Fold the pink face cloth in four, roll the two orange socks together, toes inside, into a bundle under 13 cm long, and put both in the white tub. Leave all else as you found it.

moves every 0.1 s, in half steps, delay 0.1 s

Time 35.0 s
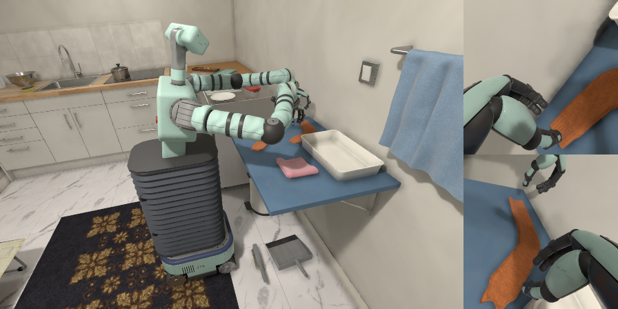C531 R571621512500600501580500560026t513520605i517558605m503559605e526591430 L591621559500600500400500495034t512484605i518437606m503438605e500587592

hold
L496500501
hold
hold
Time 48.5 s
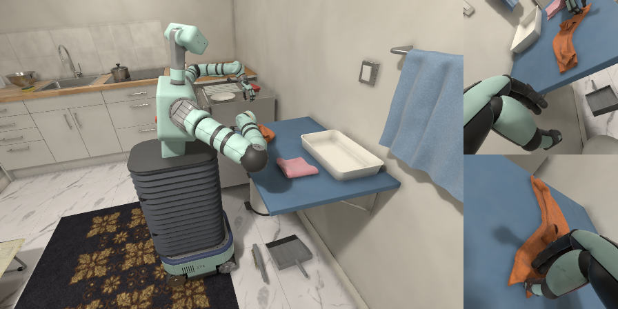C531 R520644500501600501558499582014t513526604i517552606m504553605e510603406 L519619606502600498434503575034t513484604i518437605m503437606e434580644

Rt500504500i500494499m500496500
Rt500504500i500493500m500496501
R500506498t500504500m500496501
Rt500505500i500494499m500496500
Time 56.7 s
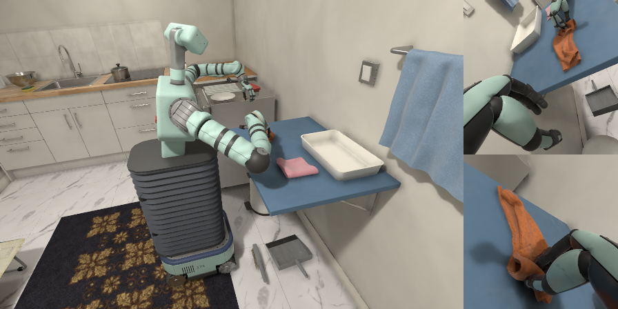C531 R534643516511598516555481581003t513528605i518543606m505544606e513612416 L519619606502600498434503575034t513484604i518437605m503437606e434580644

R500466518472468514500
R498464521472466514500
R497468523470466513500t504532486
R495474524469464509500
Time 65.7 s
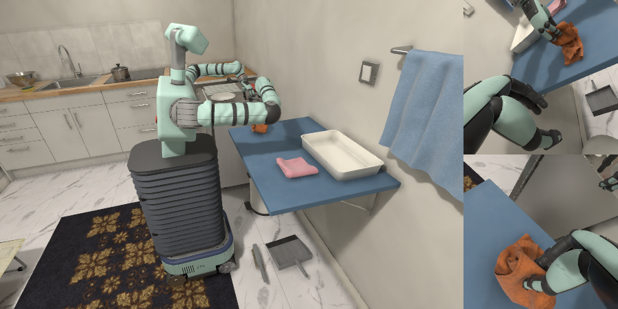C531 R531629545506594466486535593004t513525606i518542606m503543605e530587466 L519619606502600498434503575034t513484604i518437605m503437606e434579644

R488520546469476490500
R488526546471478490500
R489532543475480491500
R492534537484484491500
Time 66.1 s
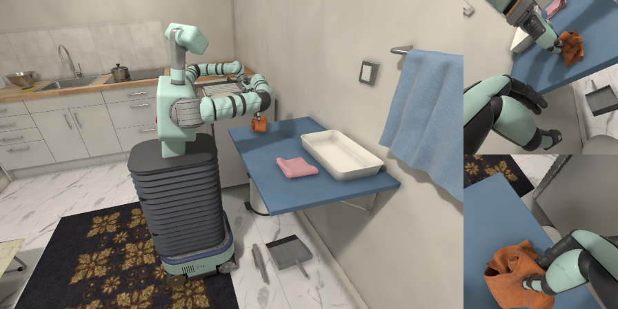C531 R529633555519582446472557577004t514525606i518542605m507542605e522583489 L519619607502600498434503575034t513484604i518437605m503437606e434579644

R494522520492492493500
R497508503
hold
hold
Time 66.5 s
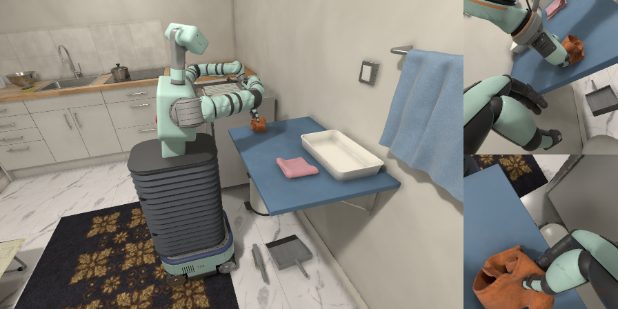C531 R528637560526576441469565570004t515525606i518542605m507542605e516585499 L519619607502600498434503575034t513484604i518437605m503437606e434579644

hold
hold
R498500498t501530488i498486493m497494496 L488504513500512500500t500506500i500494500m500494500
R498500498t499507499i500508502m497510502 L479508527502524502500t500511500i500489500m500489500
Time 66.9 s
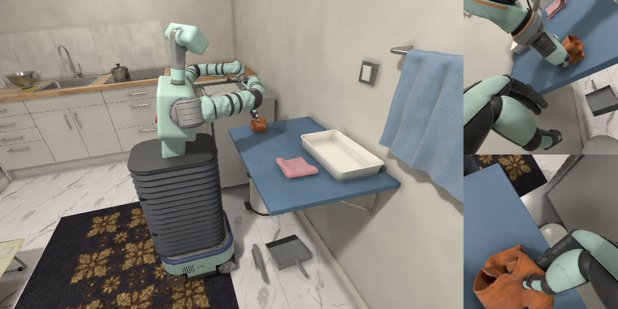C531 R528637560526576441469564570004t515525606i518542605m507542605e516585499 L519619606502600498434503575034t513484604i518437605m503437606e434579644

R498500500t498479500i500529502m498532502 L478510529503526503500t500516500i500484500m500484500
Rt498469498i500537500m499540500 L481508525503522503500t500518500i500482500m500482500
R498500498t499465497i499534498m499534498 L488506513502512502500t500518499i500484499m500483500
R496498499t500480498i499522497 Li500490498
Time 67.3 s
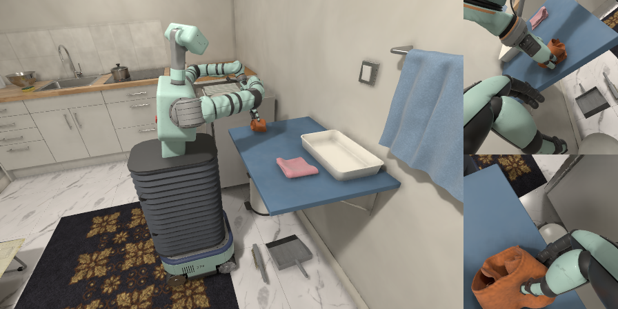C531 R528637561526576441469564570040t513513607i518564608m504567608e516585499 L515621613501600499449501586064t513498605i518421606m503422606e433580644

Rt500493499i500509498m500506499 L497500497
R496496501
R489482517504508499500 Li500497499
R484468530509520496500
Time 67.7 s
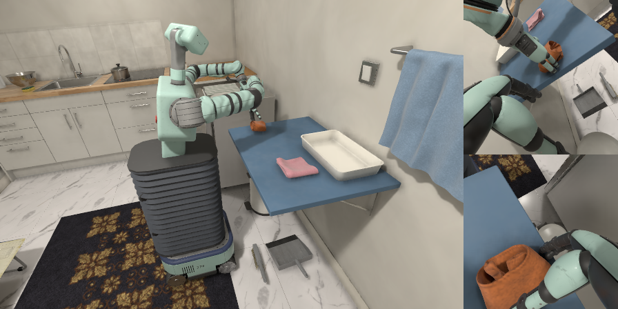C531 R528636561526576441469564570079t513493604i518584605m503585605e516584500 L515621613500600499450501586081t513510603i518414605m503411606e433580644

R489466523517534492500
R495470507523546491500
R501472494525552490500
R505472485525552490500
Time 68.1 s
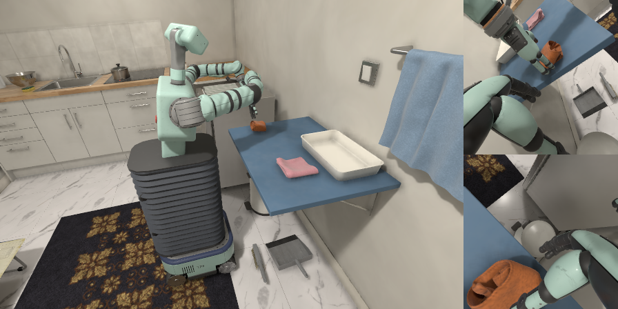C531 R525629567516582445491557582078t513494605i518585605m504584605e516579499 L515621614500600499450501586081t513511603i518411604m503411606e433580644

R512466462525550492500
R520462440523548493500
R526470423521544493500
R528482412519540494500
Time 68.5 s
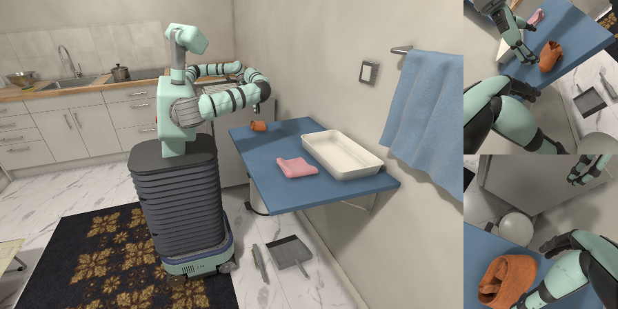C531 R528622560503590458528540587078t513494605i518585605m504584605e525572484 L515621613500600499450501586081t513511603i518411604m503411606e433580644

R528494412519544494500
R528502412521550491500
R530504405523552491500
R533504399525552490500e500502387
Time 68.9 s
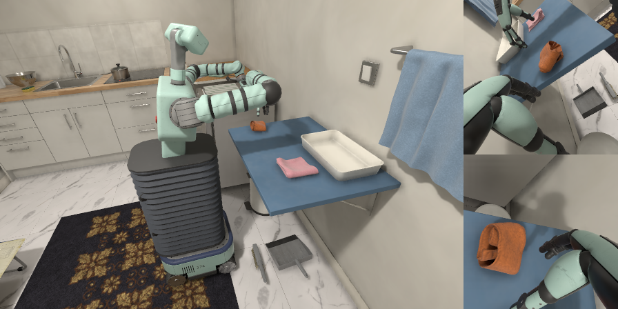C531 R534620542497596473559523578078t513494605i518585605m504584605e530568461 L515621613500600499450501586081t513511603i518411604m503411606e433580644

R534506396523552491500
R533506399523550493500
R526506414519542494500
R519504436513532495500
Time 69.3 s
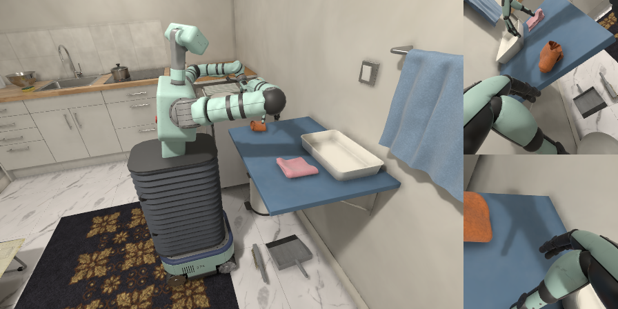C531 R542621520498600494585505552078t513494605i518585605m504584605e528568436 L515621613500600499450501586081t513511603i518411604m503411606e433580644

R511504465505518497500
R503502487
hold
hold
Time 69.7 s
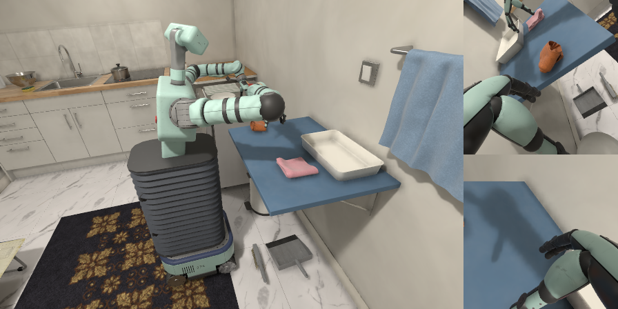C531 R544621512500600500592500539078t513494605i518585605m504584605e525569428 L515621613500600499450501586081t513511603i518411604m503411606e433580644

hold
B500493500
B500482499
B500469498
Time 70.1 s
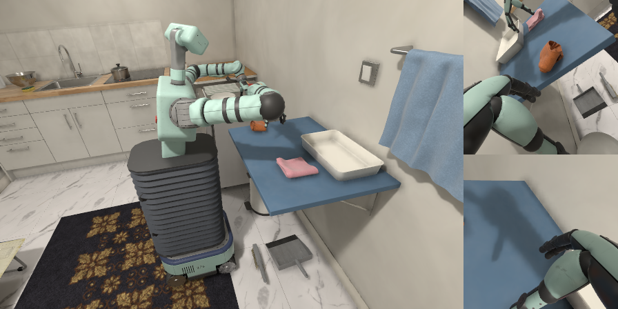C531 R544621512500600499592500539078t513494605i518585605m504584605e526568427 L515621613500600499450501586081t513511603i518411604m503411606e433580643

B499458498
B499448498
B499442497
B499439497
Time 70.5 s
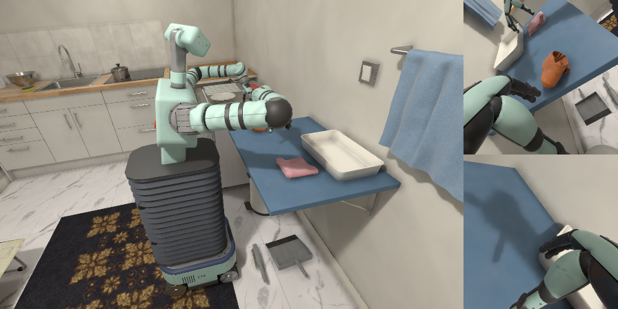C531 R548621493500600500592500538078t513494605i518585605m504584605e529569409 L519621594500600499450501587081t513511603i518411604m503411606e438580626

B499438497
B499441497
B499446497
B500454497
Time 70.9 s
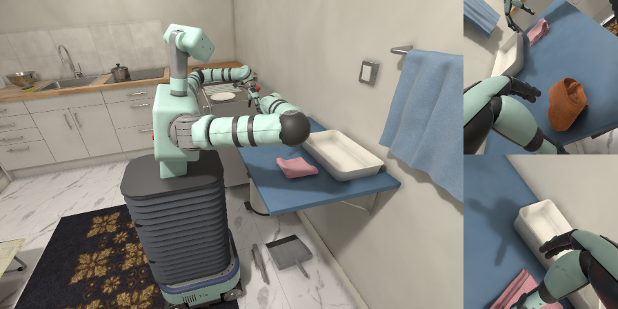C531 R554621466500600500593500537078t513494605i518585605m504584605e533568383 L526621567500600500451500587081t513511603i518411604m503411606e444580600

B500465498
B500477499
B500490499
R496500509
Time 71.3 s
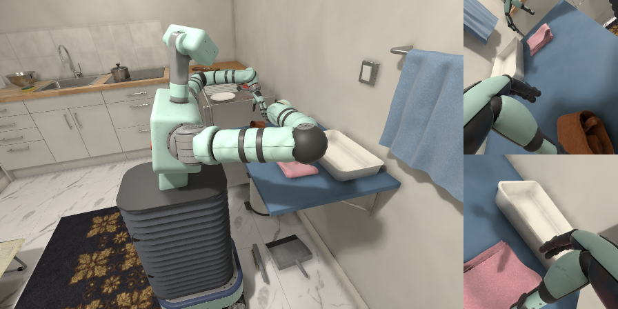C531 R557621448499600500593500537078t513494605i518585605m504584605e536568366 L530621550500600500451500587081t513511603i518411604m503411606e448580584

hold
hold
hold
hold
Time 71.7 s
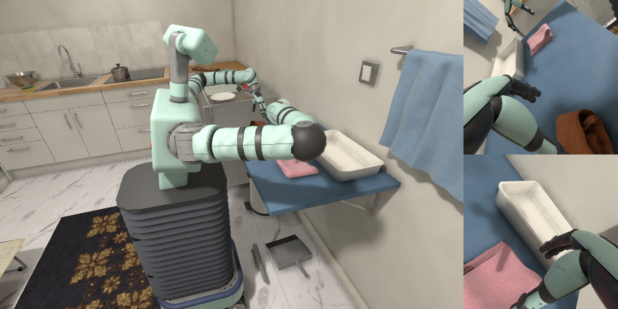C531 R557621450500600500593500537078t513494605i518585605m504584605e536568366 L529621551500600499452501587081t513511603i518411604m503411606e449580583

R501524494 L496524501
R501548496 L494550510
R502560498 L495560513502498500500
R502562498 L496560511
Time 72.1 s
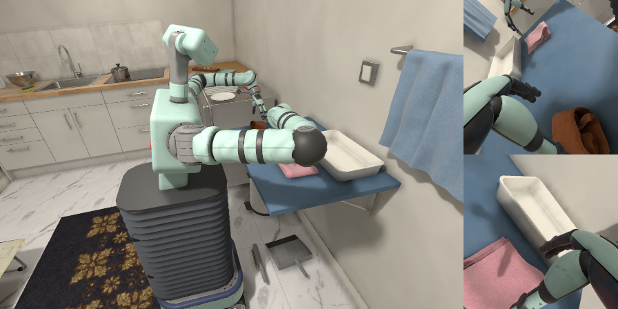C531 R557626449500600500593500537078t513494605i518585605m504584605e537572366 L529626552500600499452501588081t513511603i518411604m503411606e448583584

R501562496 L497562505
R499560496 L496560501
R497550497 L498548498
R497536497502500498500 L498536498
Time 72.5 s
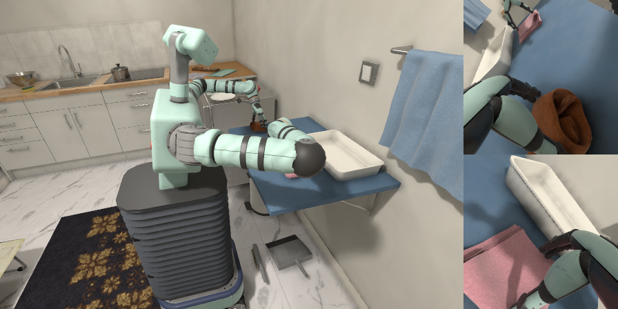C531 R558639448499600500593501537078t513494605i518585605m504584605e537581366 L529640554500600500451500587081t513511603i518411604m503411606e448589583

R498520498 L498520498
hold
R500510498 L500506498500500502500
hold
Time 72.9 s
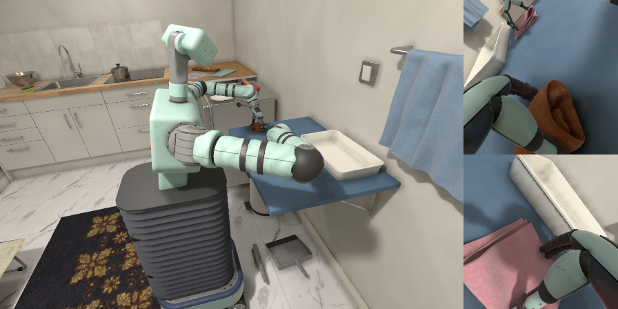C531 R558643448501600500593499537079t513494605i518585605m503585605e537584366 L529644554501600500451501587081t513511603i518411604m503410605e448592583

Rt500501500i500499501
hold
Rt500505500i500494500m500495500 L498504498t500491501i500505501m500505500
R500508498t500506500i500497500 Lt500485501i500511501m500511500
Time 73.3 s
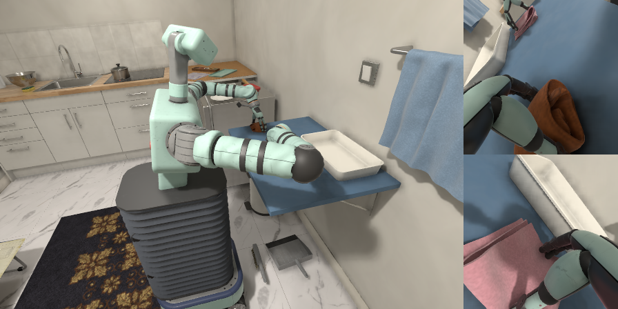C531 R558643448501600500593499537079t513493604i518584606m503584605e537584366 L529644554500600499451501587081t513511603i518411604m503410605e448592583

R500506498m500495500 Lt500485501i500513501m500512500
Rt500507501i500495500m500494501 L498506498t500488500m500513500
Rt500508501 Lt500488500i500509499m500513500
Lt500486500i500511500m500513501
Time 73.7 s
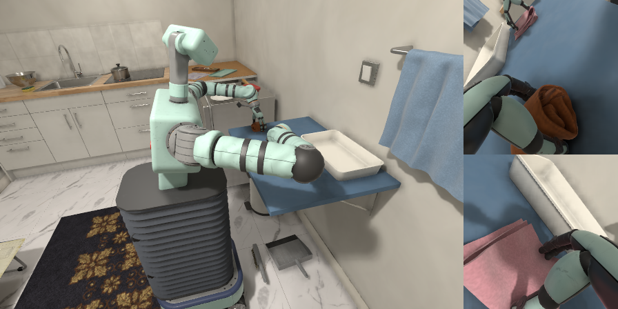C531 R558643448501600500593499537073t513496604i518582605m503582605e537584366 L529644554500600499451501587062t513496605i518423606m503419604e448592583

R498506498i500495500m500495500 L498506500t500486500i500511500m500513501
Rt500506500i500494500m500495500 Lt500488500i500512500m500512501
Rm500495500 Lt500490500i500512500m500512501
Rt500506500i500494500m500495500 Lt500490500i500513500m500512501
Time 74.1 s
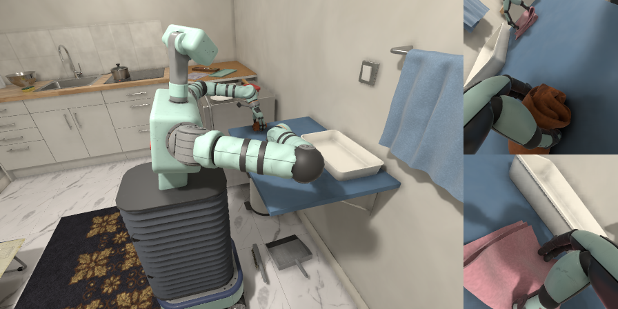C531 R558643448501600500593499537065t513500604i518578605m504577605e537584366 L529644553501600499451501587036t513481605i518434606m503432605e448592583

Rt500506500i500494500m500495500 Lt500490500i500513500m500511501
Rt500507500i500494500m500495500 Lt500496500i500507500m500506501
Ri500494500m500495500 Lt500494499i500508499m500497500
Rt500507500i500494500m500495500 Lt501489496i500509497m500503499
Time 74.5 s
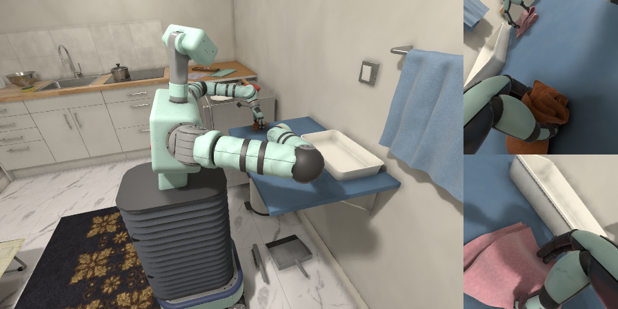C531 R558643448501600500593499537057t512503604i518573605m504573605e537584366 L529644553501600499451501587018t513475605i518445606m503443605e448592583

Ri500494500m500495500 Lt502478492i499516494m500507498
Rt500507500i500494500m500495500 Lt503471487i499520491m500511497
Rm500495500 Lt503474488i499519492
Rt501506500i500495500 Li499518493
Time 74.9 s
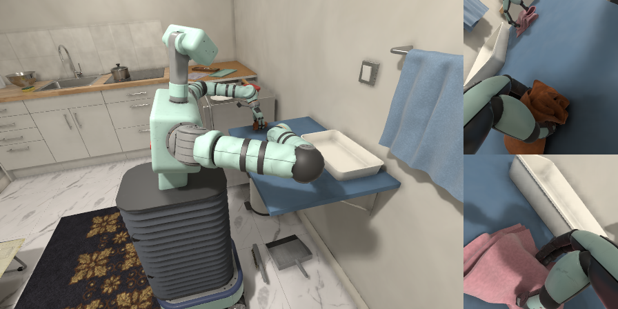C531 R558643448501600500593499537049t512507604i518568605m504569605e537584366 L529644554500600500451500587010t512470604i518449605m503446604e448592583

Rt501506500i500495500m500495500 Li497517493
hold
Rt500505500i500495500m500496500 L498506498t503477490
Rt500505500m500496500
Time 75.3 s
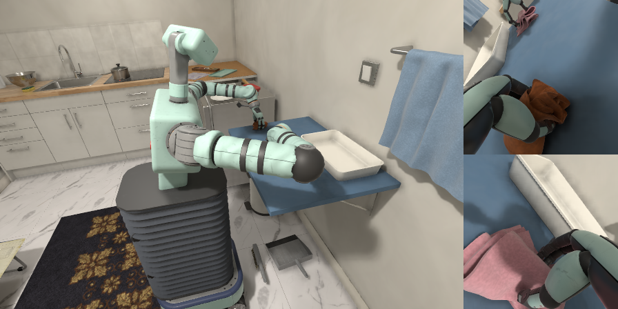C531 R558643448501600500593499537041t512510604i518564605m504564605e537584366 L529645554500600500451500587009t512469603i519449605m503446604e448592583

Rt500505500i500495500m500496500
Rm500496500
Rt500505500i500495500m500496500 L498508500
Ri500495500m500496500
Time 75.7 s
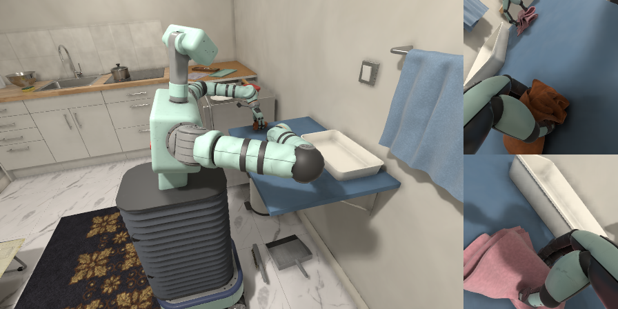C531 R558643448501600500593499537036t512512604i518560605m504560605e537584366 L529645554500600500451500587009t512469603i518449605m503446603e448592583

Rt500506500i500495500m500496500 L498506498
Ri500495500m500496500
Ri500494500m500496500
Rt501501500i500494500m500496500
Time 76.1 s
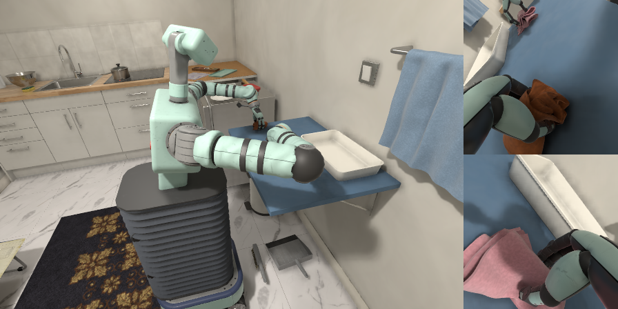C531 R558643448501600500593499537031t512513604i518557606m504557605e537584366 L529645554500600500451500587009t512469603i518449605m503446603e448592583

R498506498i500493499m500496500
Ri500492499m500495500 L498508500
Ri500492499m500495500
Rm500495500 L498506500
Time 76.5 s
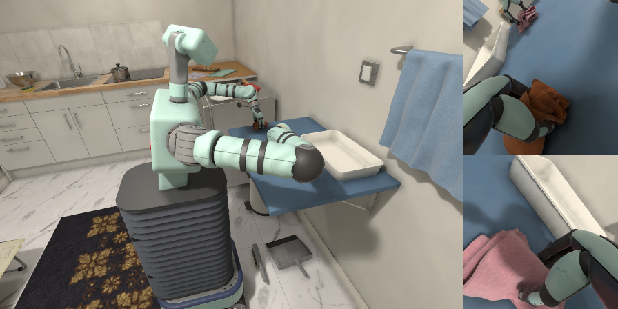C531 R558643448501600500593499537027t512512604i518551606m504554605e537583366 L529645554500600500451500587009t512469603i518449605m503446603e448592583

Ri500493500m500495500
Rt500502500i500493500m500494500
Ri500492499m500494500
R498508498i500496498m500493499
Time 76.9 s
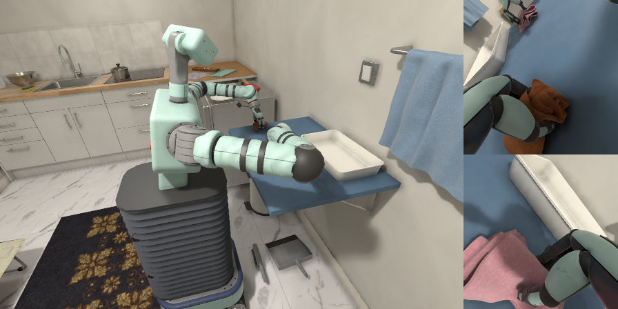C531 R558643448501600500593499537024t513512605i518547607m504550606e537583366 L529645554500600500451500587009t512469603i518449605m503446603e448592583

Rm500493499
Rt500507499i499494498m500497498
Rt501519497i498488495m500494497
R498506498t502529494i498482492m500491495
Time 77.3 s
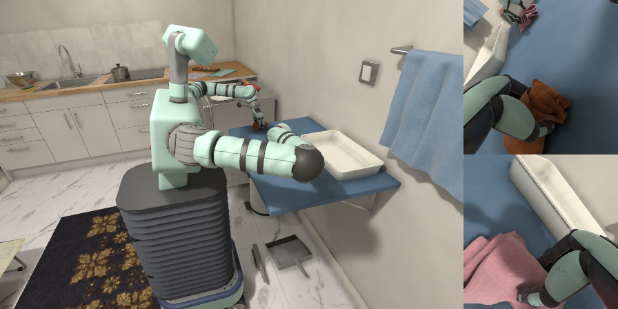C531 R558643448501600500593499537021t513511604i518542605m504547606e537583366 L529645554500600500451500587009t512469603i518449605m503446603e448592583

Rt502533491i498481490m500490495
hold
Rt502531491i498482490m501493497
Rt502531491m501493497
Rt502532490m501491497
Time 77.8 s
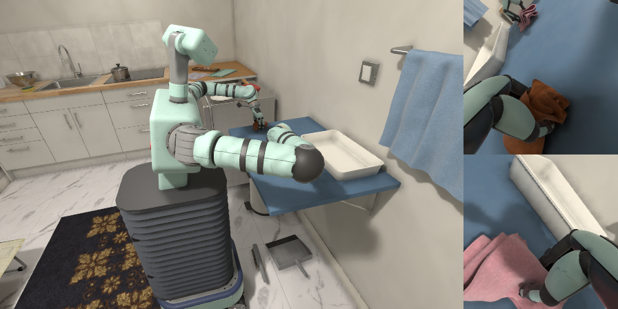C531 R558643448500600500593500537012t514516604i518540605m503542604e537583366 L529645554500600500451500587009t512469603i518449605m503446603e448592583

hold
R500492500t502533490m501491496 L501490496
R504464499t502533489m502491496 L504462491502496502500
R508438498t502533489 L512432487502492500500
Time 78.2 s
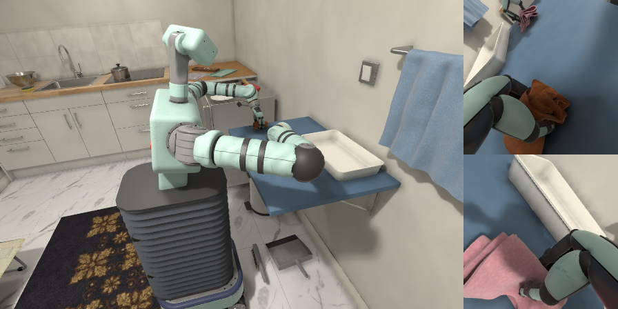C531 R558641448500600500593500537011t514516605i518540605m504540605e537583366 L529643553500600500451500587009t512469603i518449605m503446604e448592583

R511422495 L514410480500492500500
R520424498 L526412470500492500500
R536436498 L543428456500492500500
R549456499 L557452442500486500500
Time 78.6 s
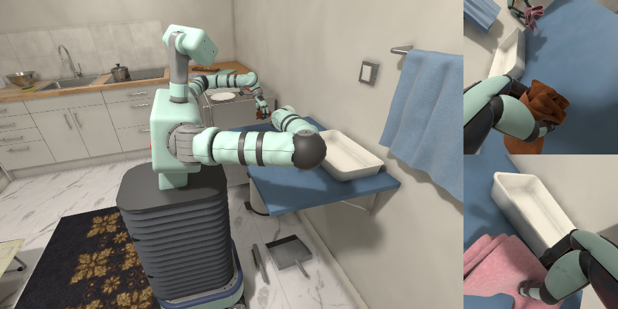C531 R562625448501600500593499537011t514516605i518540605m506540605e537573365 L535624548500600501445499584009t511469603i518449605m503446604e451584583

R551478499 L567478434500472500500
R547492498 L572496429500468498500
R543498499 L571502425500470498500
R543502499 L571504425500474498500
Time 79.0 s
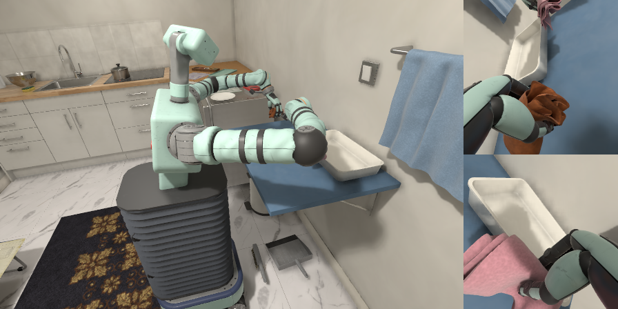C531 R574620449500600500593500537011t514516605i518540605m506540605e537571366 L550620534499600500430499572009t510469603i518449605m503446604e466587580

R547504498500502500500 L574504426500476498500
R551504499 L574504426500476498500
R551504499 L574506426502474498500
R551504499 L573506424502474498500
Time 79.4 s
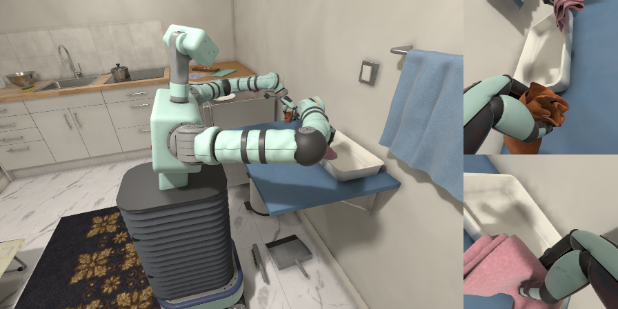C531 R585620449499600500593501536011t514516605i518540605m506540605e538573369 L566620518499600500418499558008t509468603i518450605m503445604e484589571

R549504499 L571504425502476498500
R549504499 L572506427502476498500t507477490
R549504499 L572506429500474498500
R551504499 L572506429500474498500
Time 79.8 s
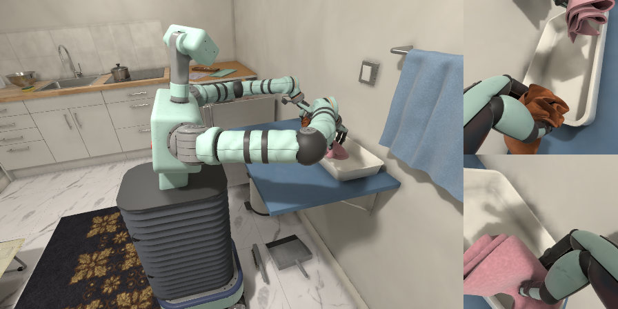C531 R596621449499600500593501536011t514516605i518540605m506540605e540575373 L583621502498600500409498542008t508468603i518450605m503445604e501589556

R549504499502502498500 L570506429501476496500
R541502501 L562506437501480496500
R533502501 L548506450502482498500
R520502500 L530506469502488498500
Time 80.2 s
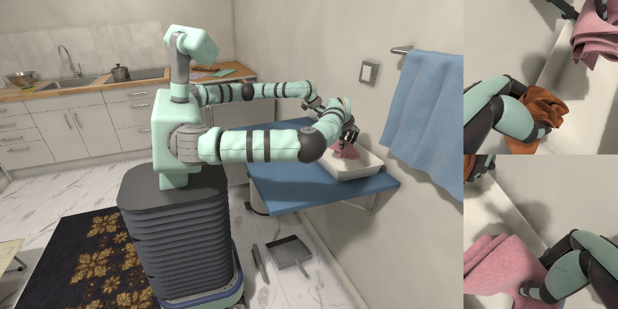C531 R607621449499600501594501535011t514516605i518540605m506540605e541578379 L598622488499600500403499526007t507468603i518451605m503445604e513587536

L512504487
R498500502 L500502498500498498500
hold
Rm499490495
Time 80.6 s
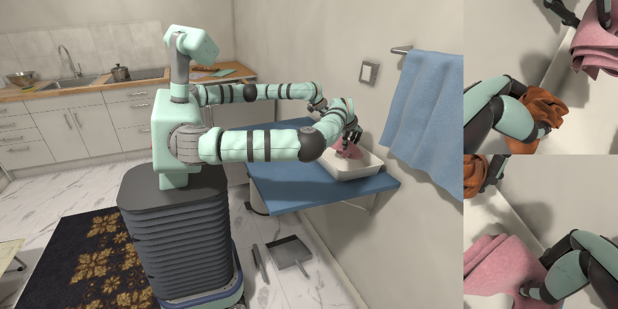C531 R609621449500600501594500535011t514516605i518540605m506540605e541578381 L601622485499600500403499522007t507468603i518451605m503445604e515586529

hold
hold
Rt502534489 L496502501
hold
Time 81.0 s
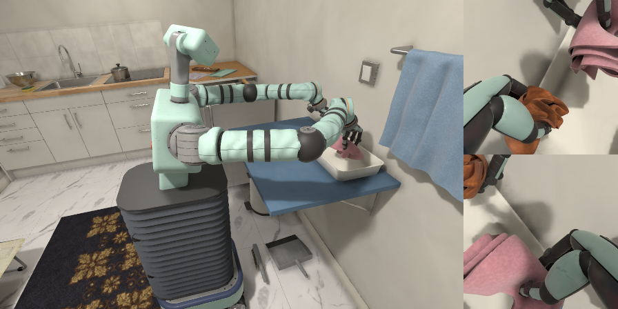C531 R609621449500600501594500535010t514516605i518540605m502539605e541578381 L601622485500600500403500522007t507468603i518451605m503445604e515586529

hold
Rm502490495
hold
Rt502534488m502490494
hold
